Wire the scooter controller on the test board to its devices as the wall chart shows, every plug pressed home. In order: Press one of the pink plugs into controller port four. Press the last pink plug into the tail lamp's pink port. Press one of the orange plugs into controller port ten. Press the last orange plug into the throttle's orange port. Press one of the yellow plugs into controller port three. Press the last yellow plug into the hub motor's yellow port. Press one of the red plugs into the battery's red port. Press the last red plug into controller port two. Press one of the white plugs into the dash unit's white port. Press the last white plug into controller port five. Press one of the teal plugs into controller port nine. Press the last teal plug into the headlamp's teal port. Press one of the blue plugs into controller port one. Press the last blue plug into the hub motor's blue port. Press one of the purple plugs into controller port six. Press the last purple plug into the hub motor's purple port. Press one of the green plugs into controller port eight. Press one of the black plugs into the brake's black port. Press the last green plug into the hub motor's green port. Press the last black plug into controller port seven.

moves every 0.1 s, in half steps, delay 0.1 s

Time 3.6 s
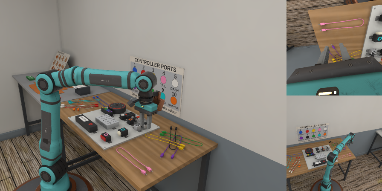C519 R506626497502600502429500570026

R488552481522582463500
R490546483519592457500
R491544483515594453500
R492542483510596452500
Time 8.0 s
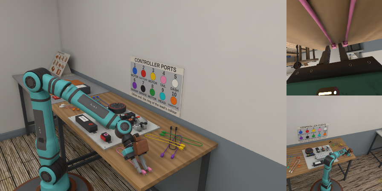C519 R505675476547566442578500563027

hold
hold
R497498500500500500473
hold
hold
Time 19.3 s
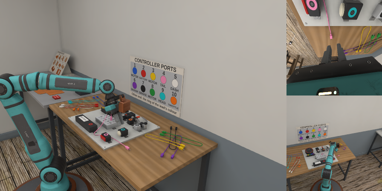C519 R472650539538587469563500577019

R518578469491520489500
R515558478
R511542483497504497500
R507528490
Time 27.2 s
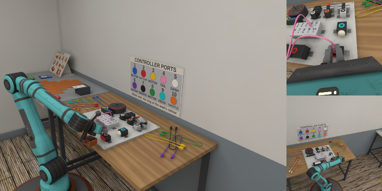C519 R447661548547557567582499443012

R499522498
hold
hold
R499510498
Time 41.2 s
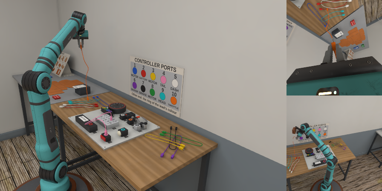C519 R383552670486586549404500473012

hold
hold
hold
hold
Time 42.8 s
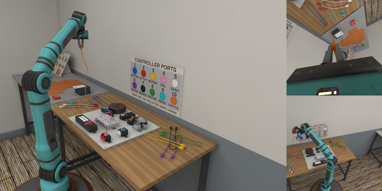C519 R383552670486586549404500473012

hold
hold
R493498496504496501500
R487496494508494502500
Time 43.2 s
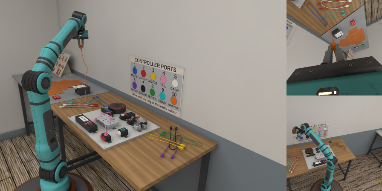C519 R383552670486586549404500473012

R479496494513490504500
R473494492517488507500
R468494490520486508500
R463496490522484509500
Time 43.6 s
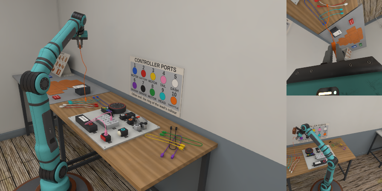C519 R381552670483583553405500469012

R461502491525482509500
R463508491526480510500
R467516491526480510500
R475522493523482512500
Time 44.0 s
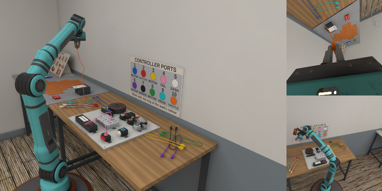C519 R375552669474576560408500461012

R481530493521484512500
R487538494517484511500
R495550488518486509500
R503566481516486509500
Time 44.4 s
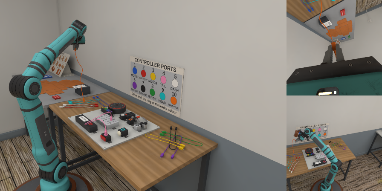C519 R372556668464567565412500452012

R524586463514490508500
R542602441510492506500
R568614417507494504500
R586618398
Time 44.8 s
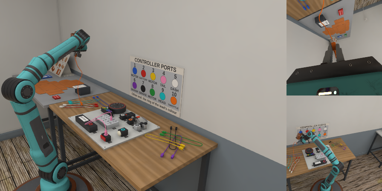C519 R374568665457559568415500447012

R597616386
R601612382
R602608380
R603606379
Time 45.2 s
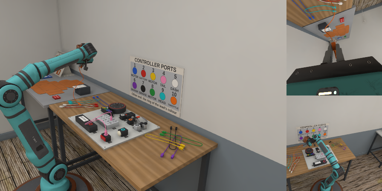C519 R390588647455557569416500445012

R603606379
R603606379
R604606377
R605606375
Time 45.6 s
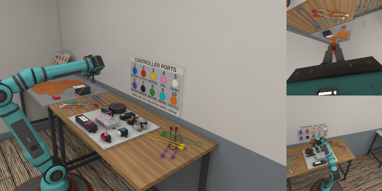C519 R406604629455557569416500446012

R608608374
R610610371
R613612370497500501500
R614612369501500503500
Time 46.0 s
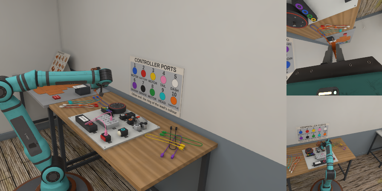C519 R422620610456557569416501446012

R608612374502500504500
R594608387505500503500
R575604408506498506500
R554596435
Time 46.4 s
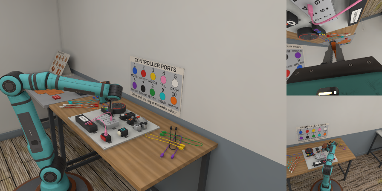C519 R436635594455555571416500446012

R534588458502498504500
R518576476
R507564490
R501550496500500500500
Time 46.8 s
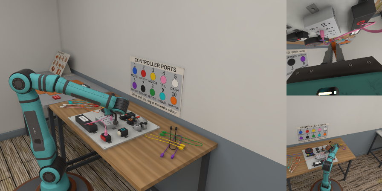C519 R443649586453552572416500446012

R499536497
R498524499
R498514499
hold
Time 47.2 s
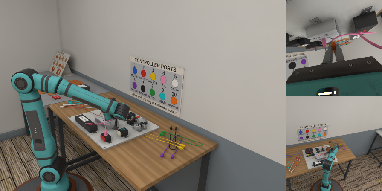C519 R444656585453552572416500446012

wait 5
R497498501
hold
hold
R497502498498500499500
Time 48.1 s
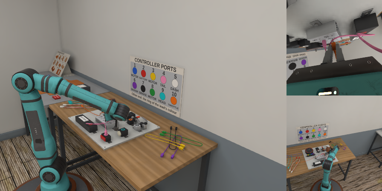C519 R444657586453552572416500446012

R499506494
R499512494
R501514496498500499500
R499514497
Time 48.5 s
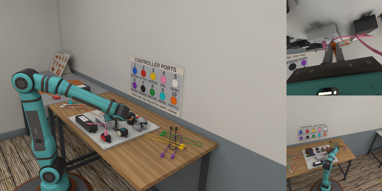C519 R444658585454553571416500446012

R498512499
hold
hold
hold
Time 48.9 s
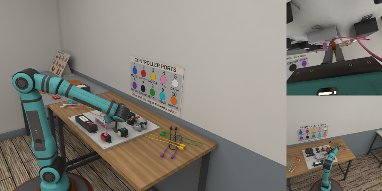C519 R444660585454553571416500446012

hold
R496506499
R496510499
R497516501
R497518501
R497520501
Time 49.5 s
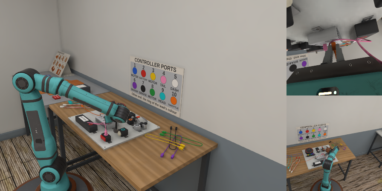C519 R444661585454553571416500446012

R497522501498500499500
hold
hold
R497514501
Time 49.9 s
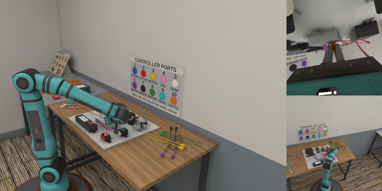C519 R444662585454551572416501446012

R497508501
R497504501
R497500501
hold
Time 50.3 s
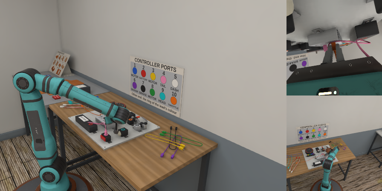C519 R444662585454552572416500446012

hold
hold
R497494501
R497488501
R497482501
